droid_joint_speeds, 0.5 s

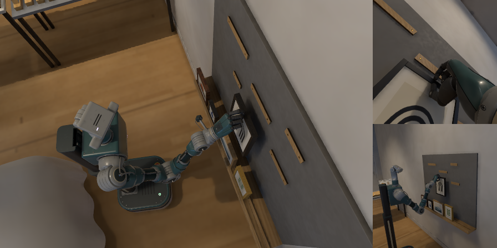R joints 37 -8 -13 111 -6 -28 1, 653 -4 1273, 98 17 -10, 8 8 99, 3, tips 18 33 107, 19 57 108, 6 45 63, -10 43 56, -22 42 51. Torso joints 681. Base. Camera 422 -443 2326, -1 38 -92, 99 -12 -7

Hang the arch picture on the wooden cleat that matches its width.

[0.13, 0.09, -0.07, -0.08, -0.15, -0.05, 0.26, 1.00, 0.000, 0.000, 0.000, 0.000, 0.000, 0.000, 0.000, 0.000, 0.000, 0.000, 0.000, 0.000, 0.000, 0.000, 0.000, 0.000, 0.000, 0.000, 0.000]
